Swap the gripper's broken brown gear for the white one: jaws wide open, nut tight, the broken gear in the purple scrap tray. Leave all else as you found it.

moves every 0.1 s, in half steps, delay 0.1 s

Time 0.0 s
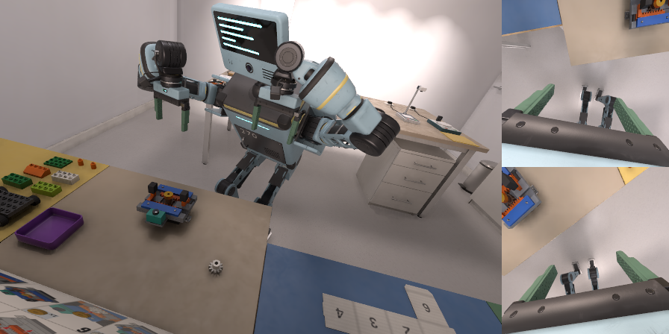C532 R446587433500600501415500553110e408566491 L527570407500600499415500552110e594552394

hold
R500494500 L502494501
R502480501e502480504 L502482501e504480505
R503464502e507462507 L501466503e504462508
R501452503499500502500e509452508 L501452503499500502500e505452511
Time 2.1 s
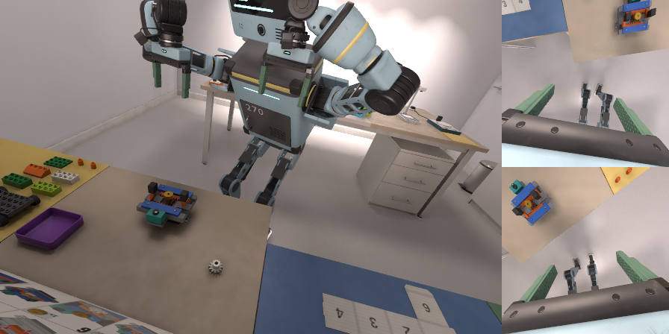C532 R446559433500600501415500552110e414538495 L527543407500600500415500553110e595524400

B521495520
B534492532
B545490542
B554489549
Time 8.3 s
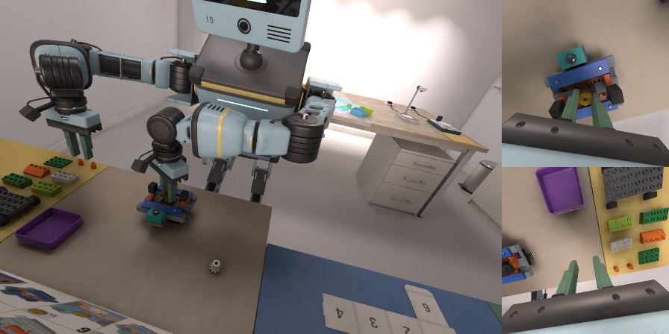C532 R400599385500600500402500518028e363551453 L461615374500600500419500559023e538553370

L501500498500390500500e498492499
L501500498501388498500
L501500498501386498500
L501500498501388498500
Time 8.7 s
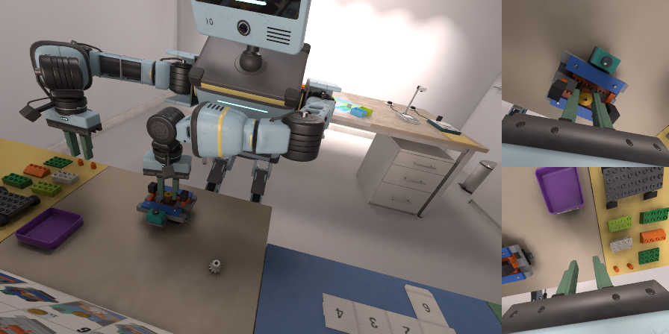C532 R399599385500600500402500518028e363552453 L460615374500600500402500482023e538553370

L501500498500388500500
L501500498501388498500e502486501
L503500499501388498500
L503500499501388498500
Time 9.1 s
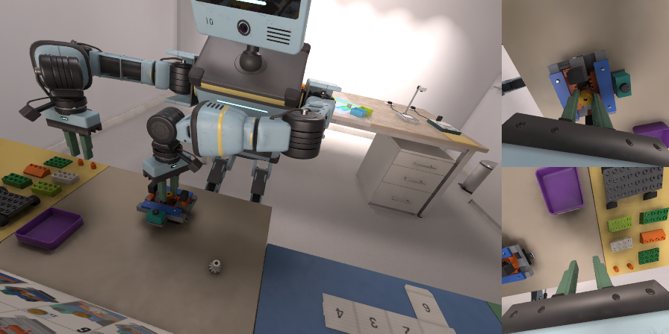C532 R400599385500600500402500518028e363552453 L460614374499600500447500415023e538551370

L503500499501388498500
L503500499501388498500
L503500499501388498500
L503500499501388498500
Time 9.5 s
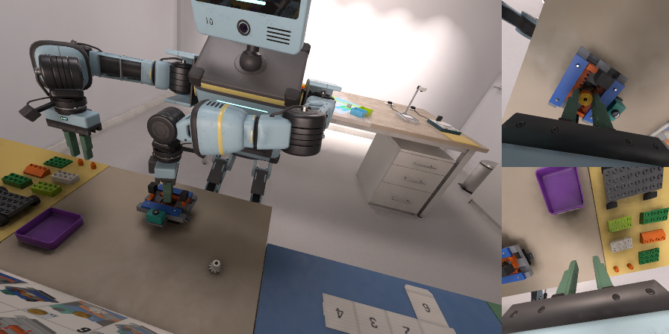C532 R399599385500600500402500518028e363552453 L460614374499600499527500404023e537549370

L503500499503388499500
L503500499503388499500
L503500499503388499500
L502498501503388499500e499486502
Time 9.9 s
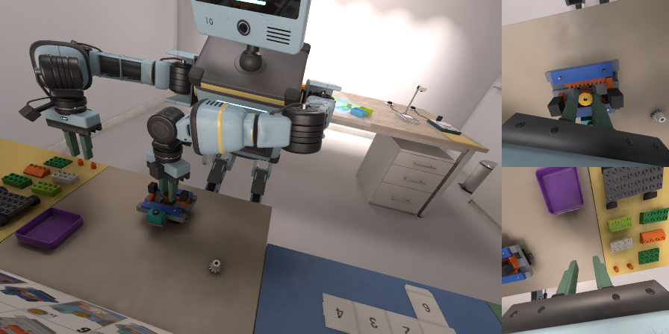C532 R399599385500600500402500518028e363552453 L460614374499600499589500454023e537548371

L502500501501386498500
L502500501501386498500
L502500501501388498500
L502500501501390498500
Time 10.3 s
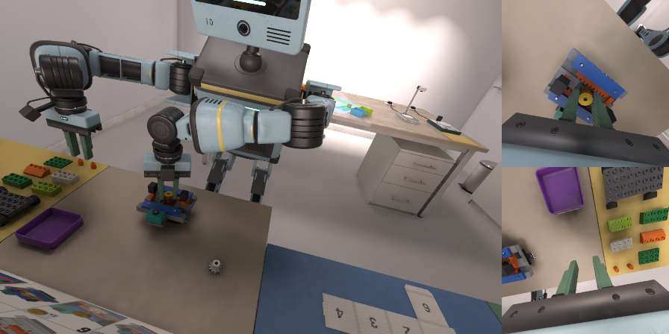C532 R400599385500600500402500518028e363552453 L460614374499600499593501536023e537546371

L502500501503396499500
L502500501503410499500e498484503
L500500500501442498500
L500500500501476498515
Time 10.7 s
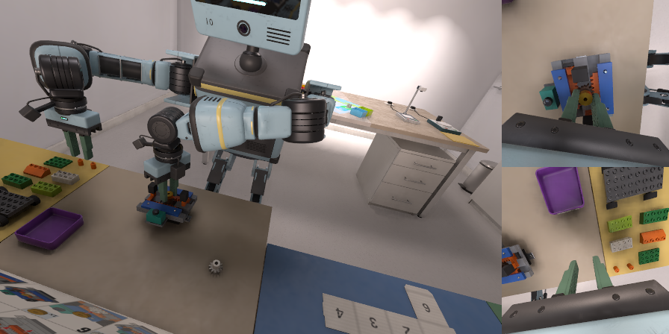C532 R400599385500600500402500518028e363552453 L461614374499600499548501588023e536543372

L500500500501492498508
hold
L500498500
L500498500500508500500
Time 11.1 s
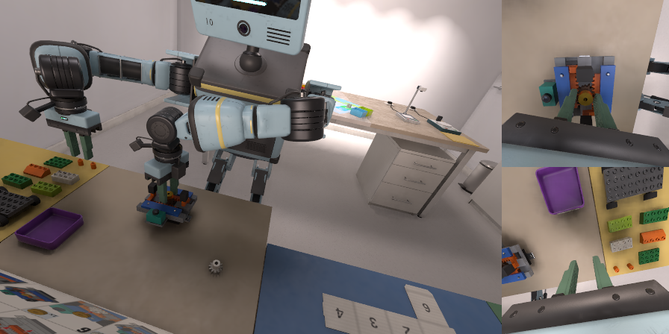C532 R400599385500600500402500518028e363552453 L461614374500600500542500591031e536542372

L500500500499546502500
L500500500499586502500
L500500500500604500500
L500500500500608500500
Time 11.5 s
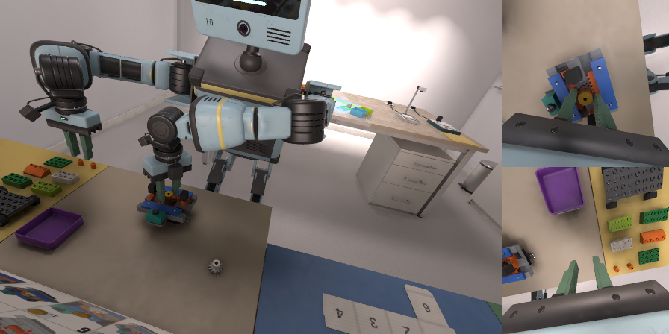C532 R400599385500600500402500518028e363552453 L461614374500600500576500565031e536544372

L500500500500608500500
L500500500500606500500
L500502500499608502500
L500500500499608502500
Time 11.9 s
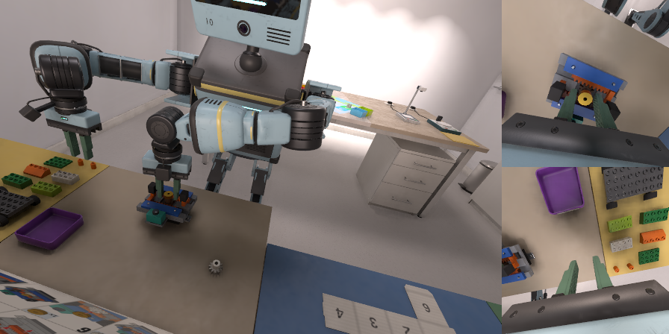C532 R400599385500600500402500518028e363552453 L461614374500600500600500491031e537547371

L500500500500608500500
L500500500500608500500
L500500500499606502500e503502499
L500500500499608502500
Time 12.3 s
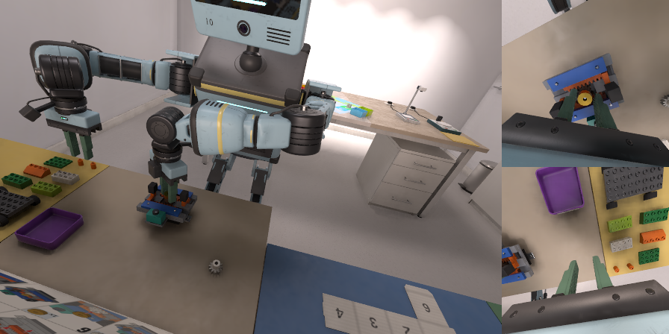C532 R400599385500600500402500518028e363552453 L461614374500600500562500422031e537549371

L500500500500608500500
R500502500 L500502500500608500500
L500500500499606502500
L500500500499606502500
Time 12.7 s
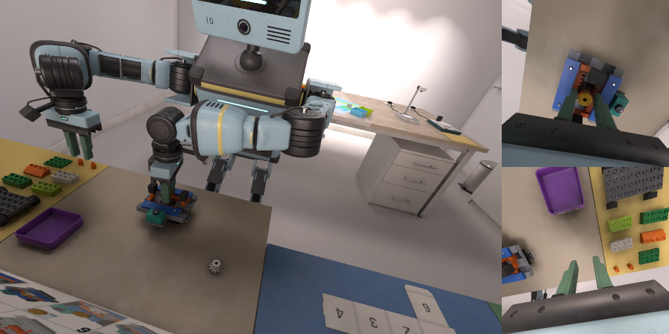C532 R400599385500600500402500518028e363551453 L461614374500600500486500401031e537550371

L500500500500606500500
L500500500500608500500
L500500500500608500500
L500500500500608500500
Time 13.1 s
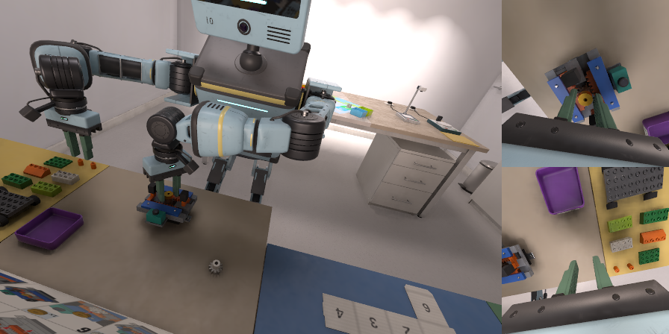C532 R400599385500600500402500518028e363551453 L461614374500600500419500441031e538552370

L500500500499606502500
L500500500499608502500
L500500500500608500500
L500500500500606500500e497496501
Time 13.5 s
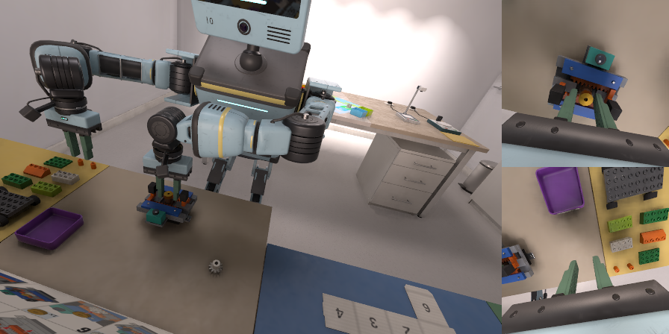C532 R400599385500600500402500518028e363551453 L461614374500600500402500518031e538553370

L500500500500606500500
L500500500499600502500
L500500500500564500500
hold
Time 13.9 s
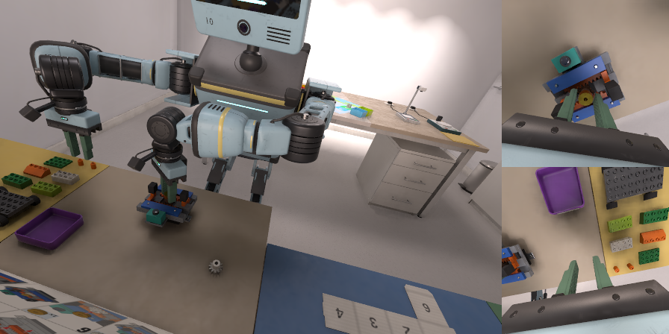C532 R400599385500600500402500518028e363552453 L461614374500600500439500580031e538553370

hold
L500500500500500500469
hold
hold
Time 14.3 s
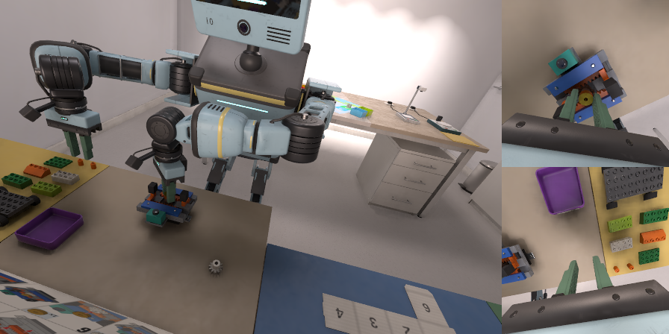C532 R400599385500600500402500518028e363552453 L461614374500600500443500582024e538553370

hold
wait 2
L501500498500466500500
L501500498500432500500
L501500498498410499500
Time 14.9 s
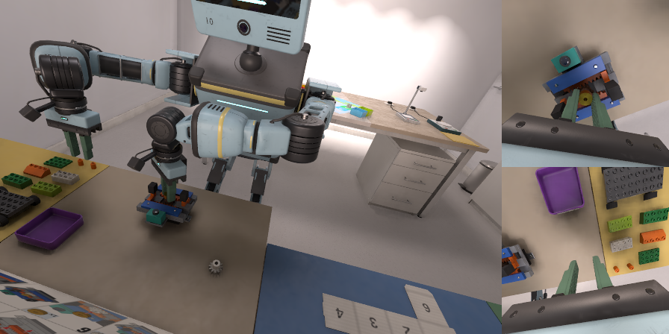C532 R400599385500600500402500518028e363552453 L461614374500600500430500571023e538553370

L501500498500396500500
L501500498501390498500
L501500498501388498500
L501500498501388498500e499486502
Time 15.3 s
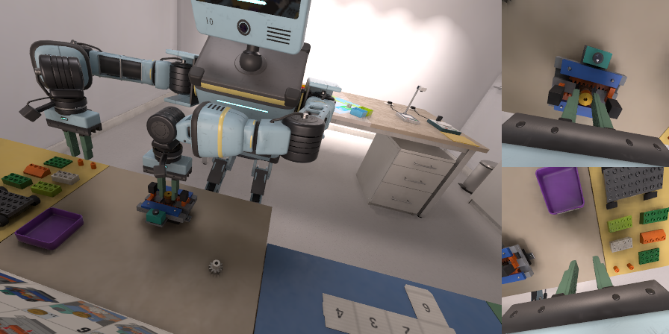C532 R400599385500600500402500518028e363552453 L460614374500600500400500503023e538553370

L501500498501388498500
L501500498501388498500
L501500498499388497500
L503500499501388498500
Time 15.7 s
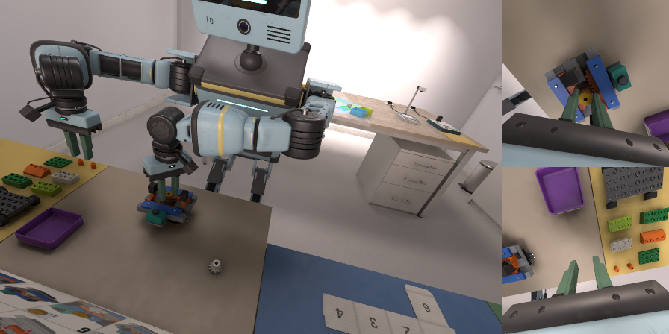C532 R400599385500600500402500518028e363551453 L460614374499600500431500428023e538551370

L503500499501390498500
L503500499501388498500
L503500499501388498500
L503500499501390498500
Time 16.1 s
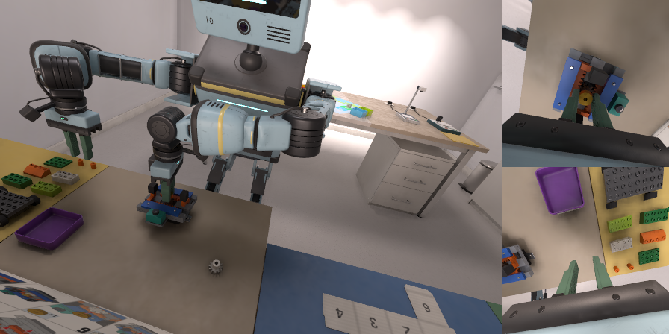C532 R400599385500600500402500518028e363551453 L460614374499600499507500400023e538550370

L503500499501390498500
L503500499503388499500e494488501
L503500499503388499500
L503500499501388498500
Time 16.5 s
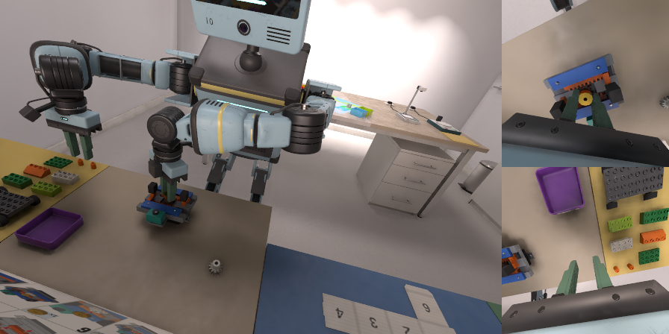C532 R400599385500600500402500518028e363552453 L460614374499600499578500438023e537548371

L503500499501390498500
L502500501503390499500
L502500501503390499500
L502500501501388498500
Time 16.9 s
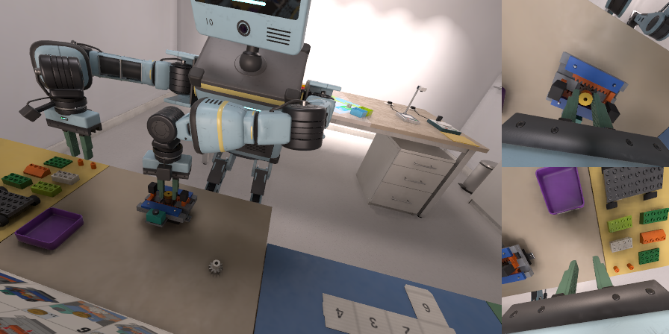C532 R400599385500600500402500518028e363552453 L460614374499600500599501516023e537547371

L502500501501390498500e497480505
L502500501501396498500
L502500501501410498500
L500500500501444498500
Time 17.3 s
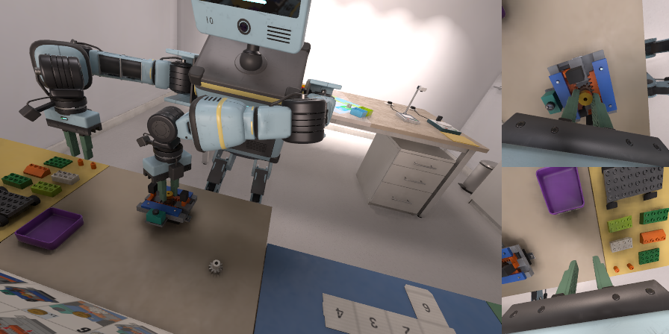C532 R400599385500600500402500518028e363551453 L461614374499600499558501581023e536543372

L500500500501476498515
L500500500503492499508
hold
L502500501500500500500
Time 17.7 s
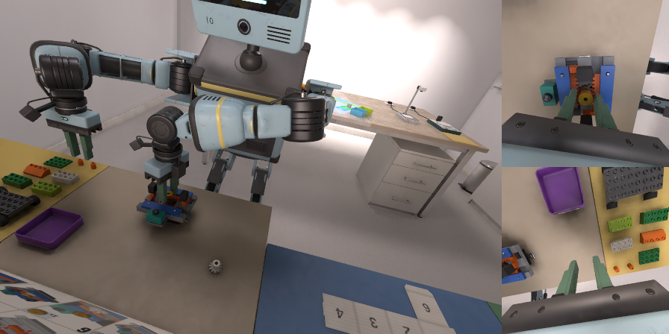C532 R400599385500600500402500518028e363551453 L461614374500600500542500591031e536543372

L502500501500508500500
L500500500500546500500
L500500500500586500500
L500500500499604502500
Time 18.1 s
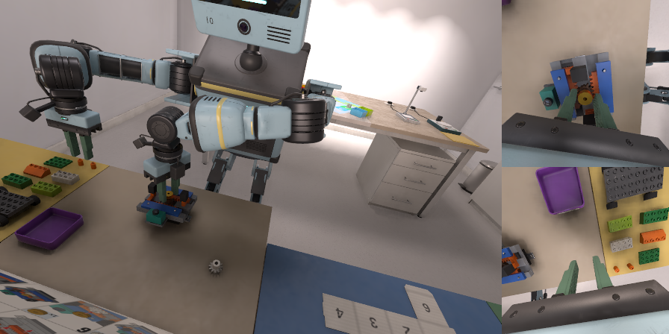C532 R400599385500600500402500518028e363551453 L461614374500600500562500578031e536543372

L498500499499606502500
L500500500500606500500
L500500500500606500500
L500500500499606502500
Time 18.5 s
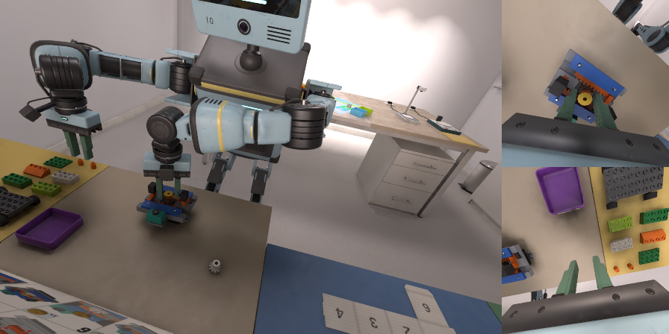C532 R400599385500600500402500518028e363551453 L461614374500600500599500511031e537546371

L500500500499608502500
L500500500499608502500
L500500500499608502500
L500500500500608500500
